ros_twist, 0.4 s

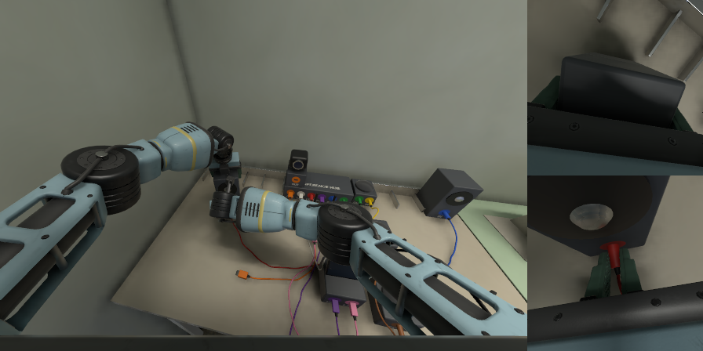R 571 135 46, 63 10 -77, 16 -99 0, 13. L 673 151 115, 27 4 -96, 16 -99 0, 90. Base. Head 0 40. Camera 114 0 590, 76 0 -64, 0 -100 0

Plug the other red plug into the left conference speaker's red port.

right_twist: {linear: {x: -0.014, y: 0.006, z: 0.000}, angular: {x: 0.00, y: 0.02, z: 0.02}}
right_gripper: {position: 0.000}
left_twist: {linear: {x: 0.012, y: 0.010, z: 0.004}, angular: {x: -0.01, y: -0.04, z: 0.01}}
left_gripper: {position: 0.080}
cmd_vel: {linear: {x: 0.000, y: 0.000}, angular: {z: 0.000}}
head: {pan: 0.00, tilt: 0.00}
